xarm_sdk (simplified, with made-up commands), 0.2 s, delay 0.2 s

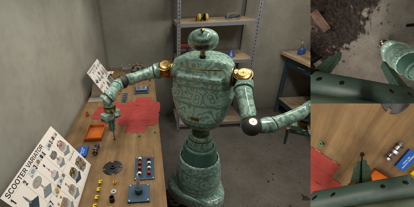R 494 -393 103, 1 1 -100, 98 -20 1, 3. L 154 573 83, 0 0 -100, 0 -100 0, 110. Base. Camera 1312 393 832, -77 -45 -46, -49 87 -4
right.set_servo_cartesian([493.9, -393.5, 103.3, 179.3, -0.4, 78.5])
right.set_gripper_position(26)
left.set_servo_cartesian([154.2, 573.3, 82.9, -179.9, 0.1, 0.0])
left.set_gripper_position(850)
base.move(0.0, 0.0, 0.0)

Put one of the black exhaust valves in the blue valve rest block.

right.set_servo_cartesian([494.4, -393.6, 106.5, 179.5, -0.4, 78.4])
right.set_gripper_position(0)
left.set_servo_cartesian([154.3, 573.4, 82.7, -179.9, 0.1, 0.0])
base.move(0.1, 0.0, 0.0)
